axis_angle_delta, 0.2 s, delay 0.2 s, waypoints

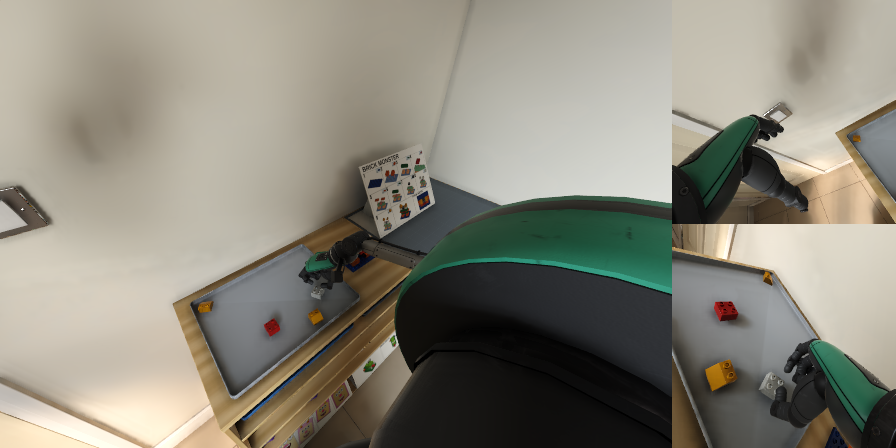R 433 -358 44, 0 1 -100, 89 45 0, 12, tips 18 28 107, 18 66 108, 7 43 74, -10 40 66, -21 39 59. L 495 71 521, 1 1 -100, -100 0 -1, 96, tips 15 12 123, 21 -106 124, 4 -106 125, -13 -107 122, -28 -104 102. Base. Head -45 37. Camera 72 -62 645, 55 -57 -61, -71 -70 2

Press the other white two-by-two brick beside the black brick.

right position: -0.1 0.0 -0.6; rotation: 0.14 -0.91 0.39 0.2; gripper: 1.2; thumb: 0.0 0.0 0.0; index: 0.1 0.0 0.1; middle: 0.0 0.0 0.0; ring: 0.0 0.0 0.0; little: 0.0 0.0 0.0
left position: 0.0 0.0 0.0; rotation: -0.75 0.66 0.04 0.8
